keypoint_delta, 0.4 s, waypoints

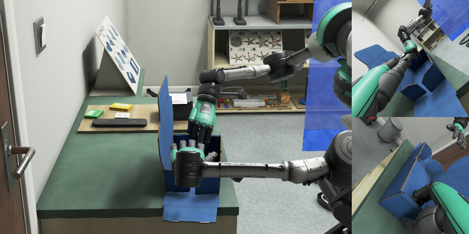R 70 649 1486, -23 97 -2, -7 -4 -100, 5, tips 15 36 123, 23 56 124, 6 56 124, -10 43 54, -22 42 50. L 34 589 1144, -6 87 48, -11 47 -87, 31, tips 59 -102 76, 27 -142 99, 4 -152 103, -18 -144 98, -40 -123 85. Base. Camera 682, 0 35 94, 100 1 0

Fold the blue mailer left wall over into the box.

R498517501506501496507501506t502513496i499497499m500497499r500499502l500500500 L497501500495532443509470558t460611548i497534525m502546523r508605470l518584480 B500500500
